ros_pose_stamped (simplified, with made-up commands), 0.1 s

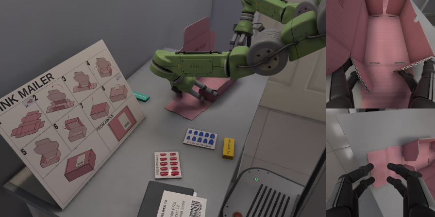R 395 -255 57, -9 46 -88, 16 88 44, 30, tips 19 -23 146, 18 23 146, -18 22 147, -18 -23 146. L 441 92 28, -7 -67 -74, -100 9 1, 126, tips 20 99 133, 18 -58 147, -18 -46 148, -18 52 145. Base. Camera 33 893 612, 45 -66 -60, -83 -56 0
right_pose: {position: {x: 0.3948, y: -0.2552, z: 0.0566}, orientation: {x: -0.070, y: -0.968, z: -0.233, w: 0.065}}
right_gripper: {position: 0.0300}
right_thumb: {thumb_x: 0.0187, thumb_y: -0.0230, thumb_z: 0.1464}
right_index: {index_x: 0.0184, index_y: 0.0231, index_z: 0.1463}
right_middle: {middle_x: -0.0184, middle_y: 0.0223, middle_z: 0.1467}
right_ring: {ring_x: -0.0184, ring_y: -0.0227, ring_z: 0.1464}
left_pose: {position: {x: 0.4406, y: 0.0917, z: 0.0278}, orientation: {x: 0.628, y: -0.688, z: 0.242, w: 0.272}}
left_gripper: {position: 0.1261}
left_thumb: {thumb_x: 0.0197, thumb_y: 0.0985, thumb_z: 0.1326}
left_index: {index_x: 0.0184, index_y: -0.0577, index_z: 0.1467}
left_middle: {middle_x: -0.0184, middle_y: -0.0464, middle_z: 0.1481}
left_ring: {ring_x: -0.0184, ring_y: 0.0522, ring_z: 0.1454}
base: {forward: 0.0000, left: 0.0000, turn_left: 0.000}

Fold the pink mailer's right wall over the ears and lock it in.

right_pose: {position: {x: 0.3859, y: -0.2596, z: 0.0471}, orientation: {x: 0.006, y: -0.974, z: -0.220, w: 0.043}}
right_gripper: {position: 0.0305}
right_thumb: {thumb_x: 0.0187, thumb_y: -0.0231, thumb_z: 0.1464}
right_index: {index_x: 0.0184, index_y: 0.0229, index_z: 0.1463}
right_middle: {middle_x: -0.0184, middle_y: 0.0220, middle_z: 0.1461}
right_ring: {ring_x: -0.0184, ring_y: -0.0229, ring_z: 0.1459}
left_pose: {position: {x: 0.4342, y: 0.0873, z: 0.0135}, orientation: {x: 0.627, y: -0.688, z: 0.246, w: 0.272}}
left_gripper: {position: 0.1256}
left_thumb: {thumb_x: 0.0205, thumb_y: 0.0943, thumb_z: 0.1359}
left_index: {index_x: 0.0184, index_y: -0.0494, index_z: 0.1477}
left_middle: {middle_x: -0.0174, middle_y: -0.0446, middle_z: 0.1489}
left_ring: {ring_x: -0.0184, ring_y: 0.0464, ring_z: 0.1473}
